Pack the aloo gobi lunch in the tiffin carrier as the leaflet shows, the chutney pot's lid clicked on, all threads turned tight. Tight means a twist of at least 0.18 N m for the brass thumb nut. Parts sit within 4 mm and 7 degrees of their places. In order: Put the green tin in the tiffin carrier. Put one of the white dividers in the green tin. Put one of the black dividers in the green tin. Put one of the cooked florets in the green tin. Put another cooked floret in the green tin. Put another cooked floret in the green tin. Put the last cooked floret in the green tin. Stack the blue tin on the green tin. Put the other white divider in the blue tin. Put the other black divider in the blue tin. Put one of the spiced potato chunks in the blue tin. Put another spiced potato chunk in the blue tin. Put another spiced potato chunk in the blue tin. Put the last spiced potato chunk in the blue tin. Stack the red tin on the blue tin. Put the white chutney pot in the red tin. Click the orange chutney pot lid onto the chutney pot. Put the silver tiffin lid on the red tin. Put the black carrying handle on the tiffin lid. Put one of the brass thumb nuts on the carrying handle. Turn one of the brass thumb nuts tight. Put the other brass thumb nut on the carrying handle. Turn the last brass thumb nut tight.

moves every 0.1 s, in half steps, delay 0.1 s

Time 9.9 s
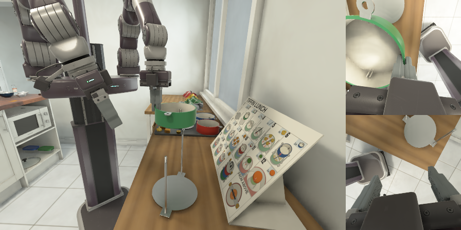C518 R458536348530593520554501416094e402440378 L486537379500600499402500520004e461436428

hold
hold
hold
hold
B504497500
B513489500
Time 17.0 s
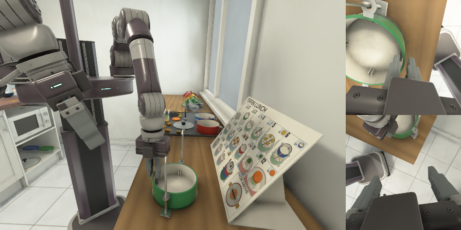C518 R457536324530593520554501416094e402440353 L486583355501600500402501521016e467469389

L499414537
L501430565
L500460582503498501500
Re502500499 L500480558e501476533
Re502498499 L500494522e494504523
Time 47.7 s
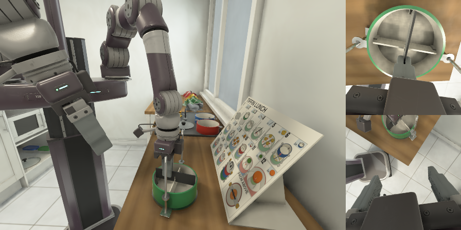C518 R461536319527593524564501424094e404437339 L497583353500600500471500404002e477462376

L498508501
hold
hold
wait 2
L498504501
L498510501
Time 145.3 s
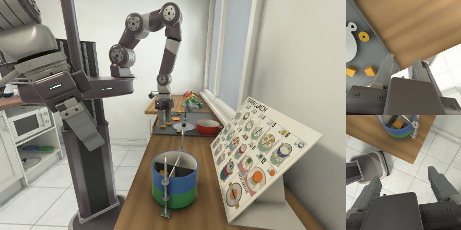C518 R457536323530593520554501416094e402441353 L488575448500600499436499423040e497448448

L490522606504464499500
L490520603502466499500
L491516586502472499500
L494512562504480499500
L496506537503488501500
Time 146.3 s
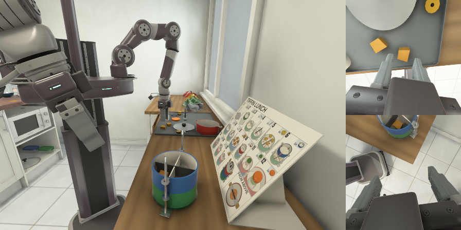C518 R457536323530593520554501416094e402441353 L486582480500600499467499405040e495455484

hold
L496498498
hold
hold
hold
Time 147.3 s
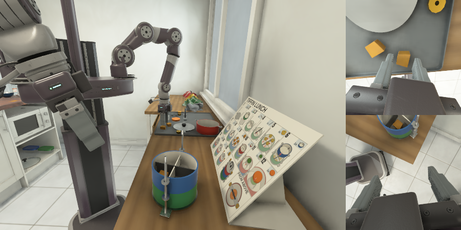C518 R457536323530593520554501416094e402441353 L485589480500600499467499405040e498463485

L497518499
L497508499
hold
hold
L497498499500500500484
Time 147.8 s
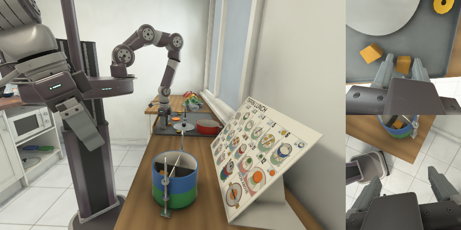C518 R457536323530593520554501416094e402441353 L485594480500600500468500405040e499468485

hold
hold
hold
L497496499500502500497
L500478486500506500497
L501460466499512498500
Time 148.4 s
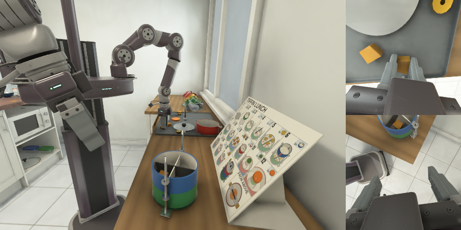C518 R457536323530593520554501416094e402441353 L485593479500600500467500406026e499467485

Re500502500 L503460433499524498500e520464423
L504468406500534500500
L506472395500538500500
L507474393498538501500
L507474393497538499500
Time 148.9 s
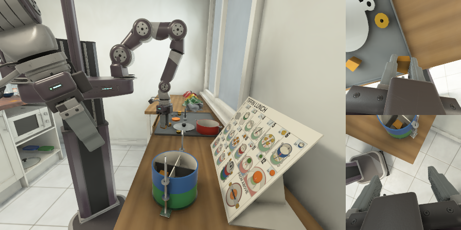C518 R457536323530593520554501416094e402442353 L488583457500600501443501418026e503459460

L504474396497538499500
L506472395497540499500
L506472395498540501500
L507474393498538501500
L509474392497538502500
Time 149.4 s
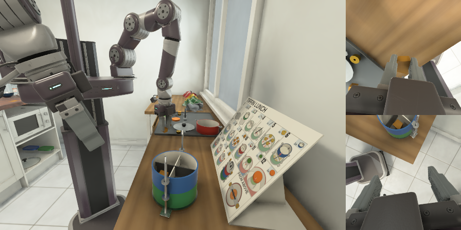C518 R457536323530593520554501416094e402441353 L490577429500600501417501444026e493450428

L509472395498540501500
L508472398497538499500e452484455
Re501500497 L508474398499538498500e456492460
L507474393500540500500
L508472391498540501500
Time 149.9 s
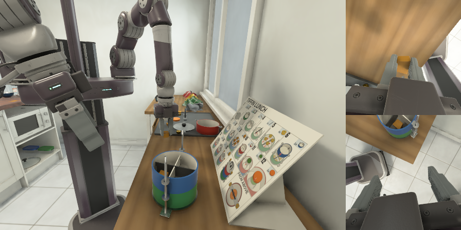C518 R457536323530593520554501416094e402441353 L493570399500600501403500477026e480445413

L507474393498538501500
L507472393497538499500
L509474395497538499500
L508478398498538501500
L508484405498536501500
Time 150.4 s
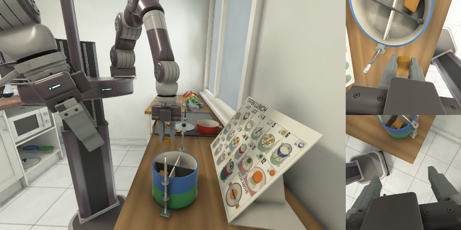C518 R457536323530593520554501416094e402441353 L496563370500600500401500513026e473447403

L507504435497524499500
L502520464499512498500
L501516487
L499504498
hold
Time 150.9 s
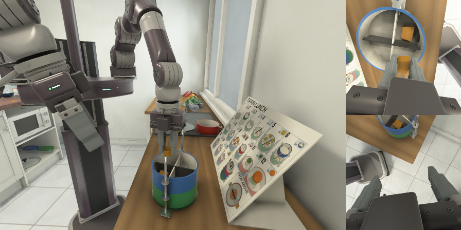C518 R457536323530593520554501416094e402441353 L497565357500600501404500529026e472454396

hold
hold
hold
L501498502
hold
L499498503
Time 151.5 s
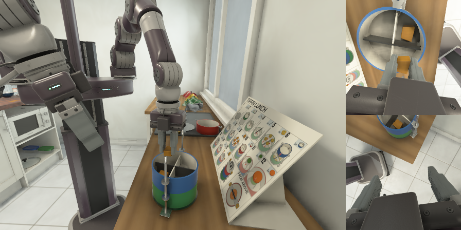C518 R457536323530593520554501416094e402441353 L497565357500600500404500529026e472454396

hold
hold
L498516501
L498534501
L499542503
L499540503
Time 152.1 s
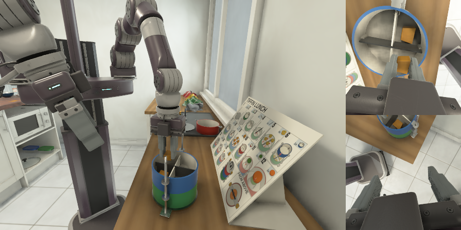C518 R457536323530593520554501416094e402441353 L497570357500600500404500529026e472457395

L497536502
L498530501
L498520501
L499514503
hold
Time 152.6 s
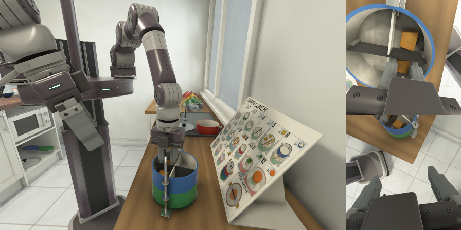C518 R457536323530593520554501416094e402441353 L497579357500600500404500529026e474465393

L498500501498498501500
L498500501
L498500501500500500500
hold
L498500501500500500503
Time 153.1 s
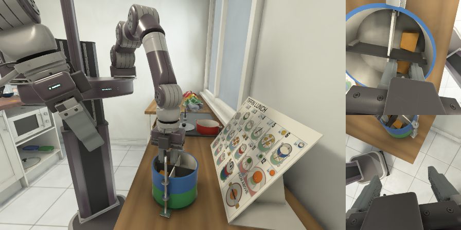C518 R457536323530593520554501416094e402441353 L497579357500600500404500528026e474465393

hold
L499494503
L499470503
L498446501
L498428504
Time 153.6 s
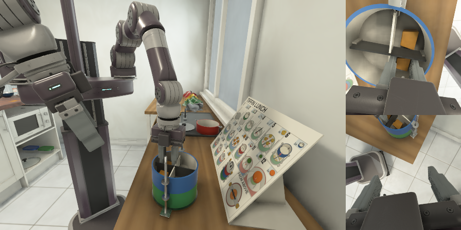C518 R457536323530593520554501416094e402441353 L497575357500600500404500528029e474463393

L497418509
L494420531500496500500
L492430556500492500511
L490464582501488502500
L490502599501486502500
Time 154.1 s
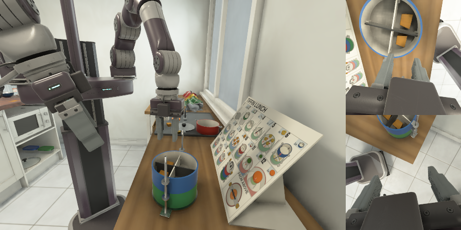C518 R457536323530593521554501416094e402441353 L496556366500600499403501524040e470446402

L493518604503486501500
L494520605503486501500
L496522604500484500500
L497522606500484500500
L497520606503486501500
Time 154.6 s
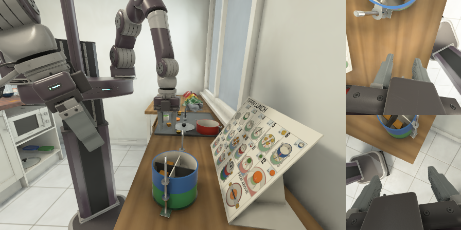C518 R457536323530593520554501416094e402441353 L495561394500600499401500510040e474439413

L497520606503486501500
L497520606502486499500
Re502504499 L499520605502484499500e543508548
L499520605502484499500e544514555
L497520606500486500500
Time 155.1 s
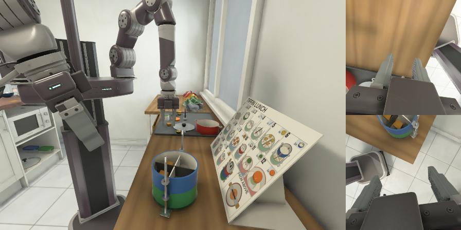C518 R457536323530593520554501416094e402441353 L494567422500600500400500496040e483440426

L494520605500486500500
L498520603500484500500
L499520605502484499500
L499520605503486501500
L498520603503486501500
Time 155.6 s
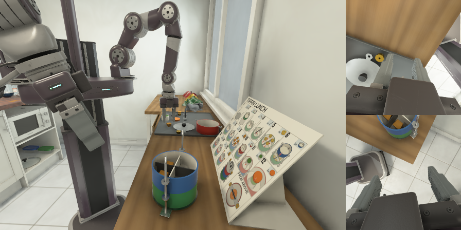C518 R457536323530593520554501416094e402442353 L494573451500600499402499482040e494445448

L498520603502484499500
L500520604503484498500
L498520603504486499500
L498518600503486501500
L498518593502486499500
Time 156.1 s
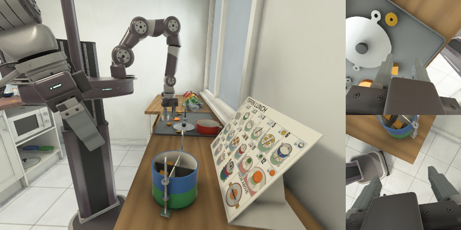C518 R457536323530593520554501416094e402442353 L493579479499600499405499469040e494451476

L498514572502490499500
L498508547503494501500
L501502523
L500498507502498499500
hold
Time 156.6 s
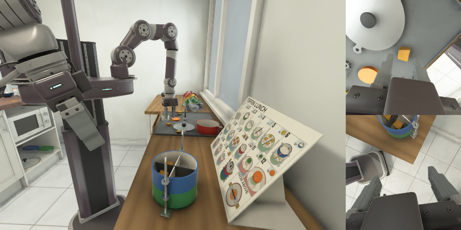C518 R457536323530593520554501416094e402442353 L493582493499600499407499463040e490454490

hold
L498522501
L498542501
L497544499
L497536499
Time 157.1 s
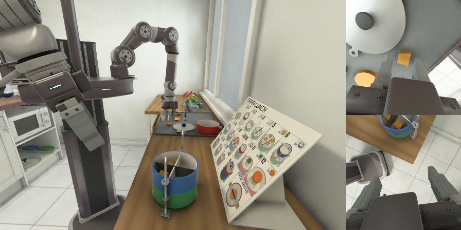C518 R457536323530593520554501416094e402442353 L493588493499600499407499462040e492459491

L497526499
L496518501
L496508501
L497502499
hold
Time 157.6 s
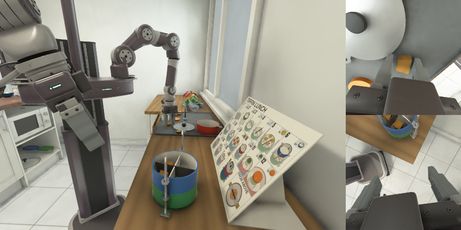C518 R457536323530593520554501416094e402442353 L493594493500600500407500462040e494466493

L498498501500500500484
hold
hold
L497498499
L499484491500500500497
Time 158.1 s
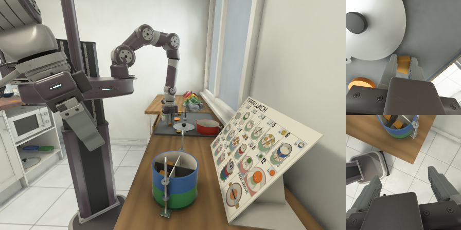C518 R457536323530593520554501416094e402442353 L493594493500600500407499462026e494466493

L503458479500502500497
L509448456500506500500
L513456426499510498500
L519466407499514498500
L520472402500514500500
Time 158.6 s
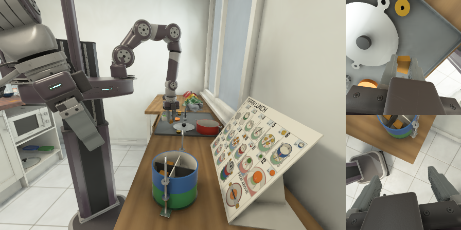C518 R457536323530593520554501416094e402442353 L496584480500600500405500468026e495457482

L520474402500514500500
L520474402497514499500
L520474402497514499500
L520474404498514501500
L519474403500512500500
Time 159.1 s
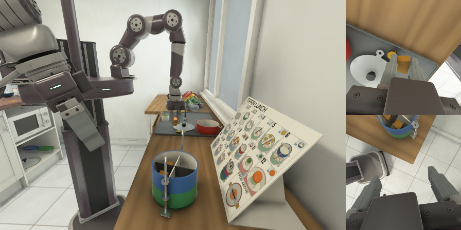C518 R457536323530593520554501416094e402442353 L503577453500600500402500480026e497450455

L520474402499512498500
Re502504499 L519474403499514498500e488482426
L519474403500514500500
L522472401498514501500
L521472399498514501500
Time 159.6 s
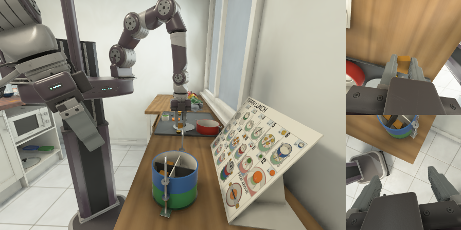C518 R457536323530593520554501416094e402442353 L509570427500600501400500493026e493445434

L521474399497514499500
L521474399497514499500
L520472402498514501500
L522472401498514501500
L522474401497512499500
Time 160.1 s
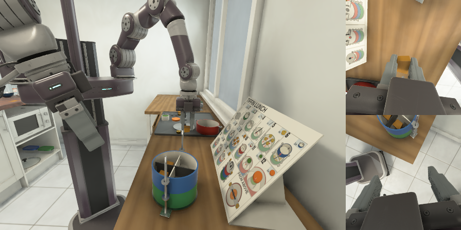C518 R457536323530593520554501416094e402442353 L516563399500600501400500506026e487444420

L520474402499512498500
L518472401499514498500
L512474400497514499500
L496478401497514499500
L475484406498516501500
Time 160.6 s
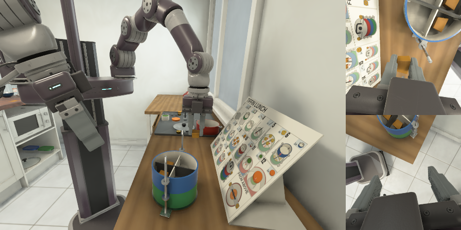C518 R457536323530593520554501416094e402441353 L520556371500600500402500519026e484450408

L461502418500514500500
L453528435499512498500
L459542458497508499500
L478544481
L493530497
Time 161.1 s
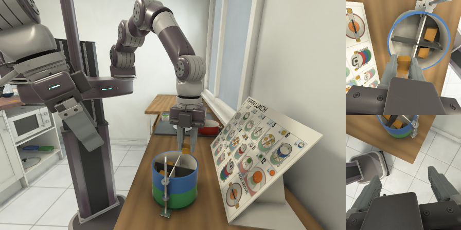C518 R457536323530593520554501416094e402441354 L511562354500600501404500529026e478459397

L499512503
L499502503
hold
hold
hold
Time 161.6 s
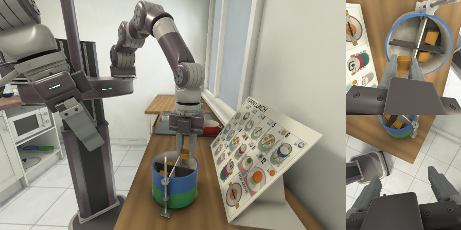C518 R457536323530593520554501416094e402441353 L511565353500600500404500529026e478462396

L498516501
L497534502
L498540504
L499540503
L498536501
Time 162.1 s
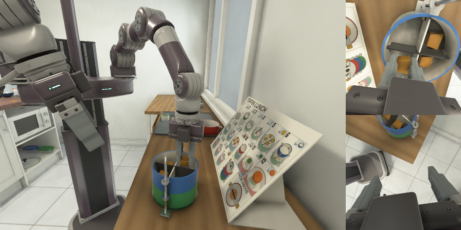C518 R457536323530593520554501416094e402441353 L510572354499600500404499529026e479466395

L498530501
L498522501
L498512501499500498500
L498506501
hold
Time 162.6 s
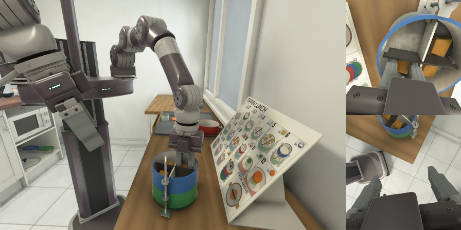C518 R457536323530593520554501416094e402441353 L510579353500600500404500529026e480473394

L499498503
hold
L498498501500500500503
L498498501
L498494501
L498470504
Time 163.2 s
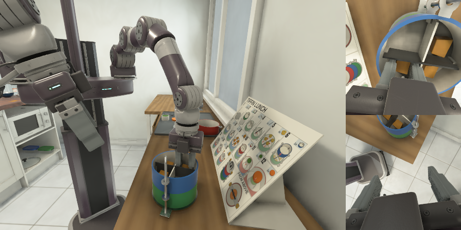C518 R457536323530593520554501416094e402441353 L510579353500600500404500529029e480473393

L498444504
L498424501
L498414504500498500500
L495408518500492500500
L495406535501484502500
